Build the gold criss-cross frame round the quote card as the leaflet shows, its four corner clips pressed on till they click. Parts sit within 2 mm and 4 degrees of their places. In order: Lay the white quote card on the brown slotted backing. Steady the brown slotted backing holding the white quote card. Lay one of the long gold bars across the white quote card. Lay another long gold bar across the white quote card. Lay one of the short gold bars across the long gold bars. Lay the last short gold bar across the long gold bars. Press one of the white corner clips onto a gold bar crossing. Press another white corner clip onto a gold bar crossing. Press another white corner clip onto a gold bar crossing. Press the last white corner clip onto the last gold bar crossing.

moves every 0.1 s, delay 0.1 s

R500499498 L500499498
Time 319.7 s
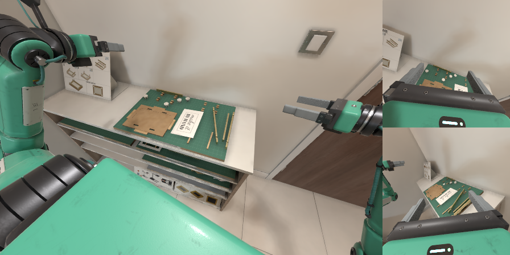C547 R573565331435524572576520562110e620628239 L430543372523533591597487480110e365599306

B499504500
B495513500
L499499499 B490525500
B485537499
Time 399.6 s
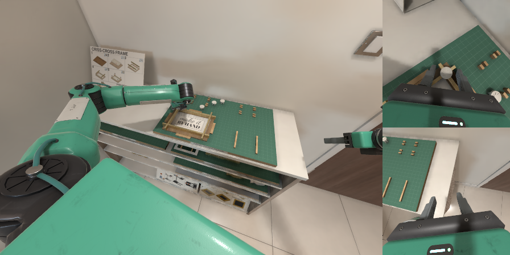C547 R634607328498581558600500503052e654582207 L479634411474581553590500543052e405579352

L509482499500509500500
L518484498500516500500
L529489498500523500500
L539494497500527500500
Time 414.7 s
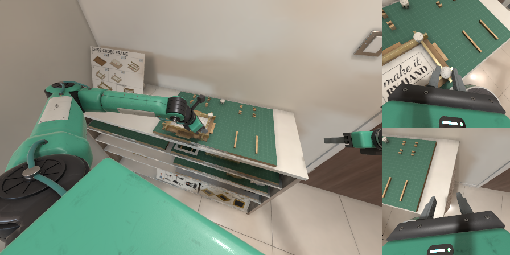C547 R634607328498581558600500503052e654582207 L515628360554580526543501410029e393575346

hold
hold
hold
L500501499
L500503499
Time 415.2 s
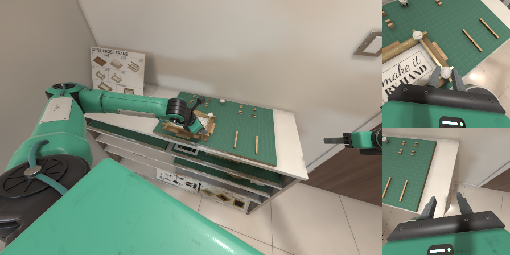C547 R634608328498581558600500503052e654582207 L515629360554580526543501410029e393575346

L500505499499499499500
L500507499
L500508500500500500500
L499508500
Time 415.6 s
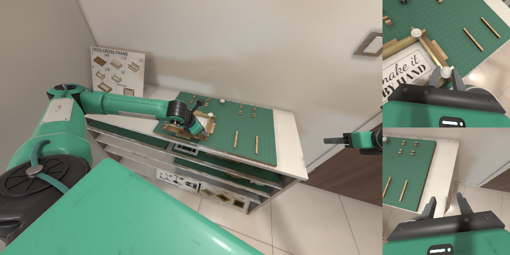C547 R634608328498581558600500503052e654582207 L516632360555580526544499410029e393576346

L499508499
L499507499
L500504499
hold
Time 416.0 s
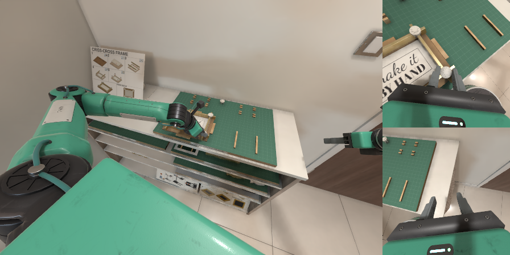C547 R634607329498581558600500503052e654582207 L516634360555579526543500410029e393578346

hold
L499505499
L499506499
L499508499
L499510499
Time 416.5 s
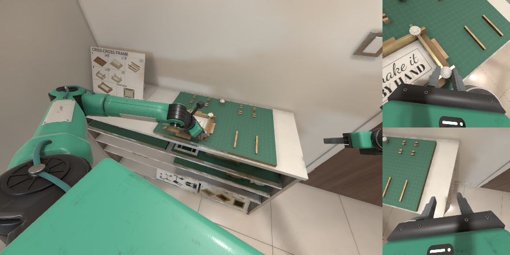C547 R634608329498581558600500503052e654582208 L516634360555579527543500410029e393578346

hold
hold
L499506499
L499502499
L500500499
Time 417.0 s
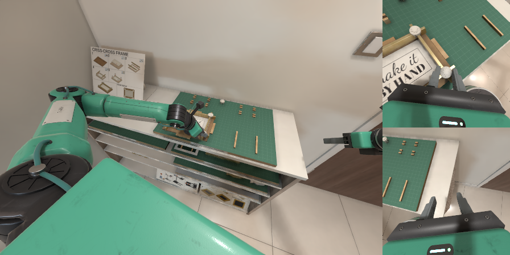C547 R634608329498581558600500503052e654582208 L516634360555579527543500410029e393578346

L500498499
L500497499
L500498499
L499500499
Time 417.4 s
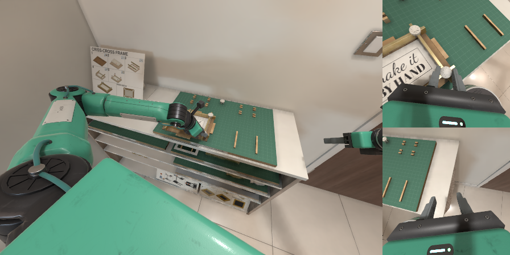C547 R634607328498581558600500503052e654582207 L516634359554580526543500410029e394578346

L499503499
hold
hold
hold
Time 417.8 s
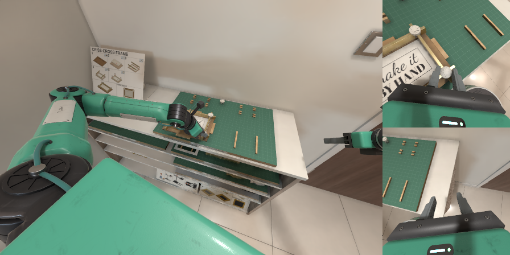C547 R634607329498581558600500503052e654582207 L516634360555579526543500410029e393578346

L499502499500500500523
hold
hold
hold
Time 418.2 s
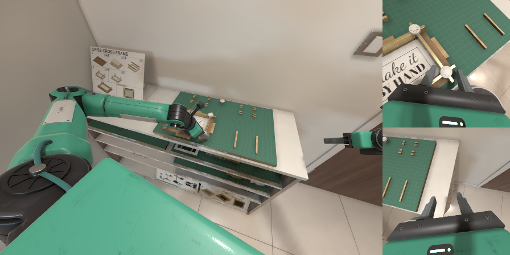C547 R634608328498581558600500503052e654582207 L515635360555579526543500410052e393578346

L500496499
L500492499
L502485504500499500500e503492504
L505479511500497500500e507488507
L510477523500494500500e515491510
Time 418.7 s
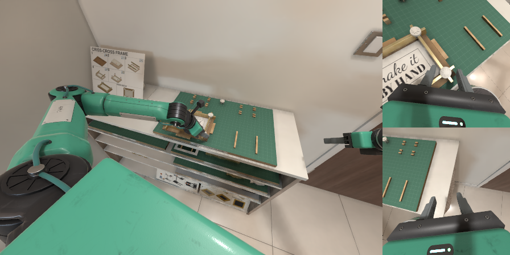C547 R634607328498581558600500503052e654582207 L516630361555579527544500410052e394575347

L516481536500491500500
L521488545500490500500
L522492547500489500500
L522495547500488500500
